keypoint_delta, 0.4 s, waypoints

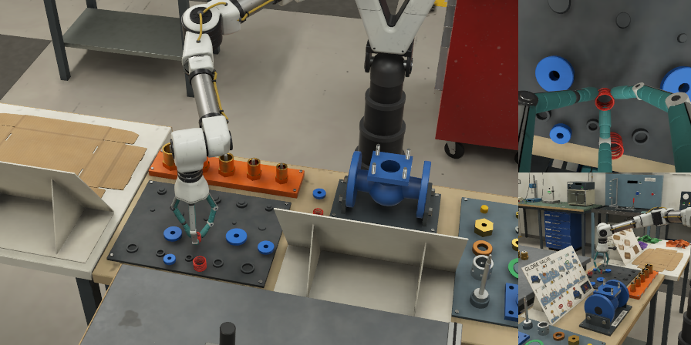R -187 1418 1426, 0 100 0, 87 0 -49, 18, tips 0 -15 198, 13 7 199, -13 8 199. Base. Camera 1445, -1 65 76, 100 2 0

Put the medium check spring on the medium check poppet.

R517470567512500494487500508t500515495i481489492m521487491 B500500500
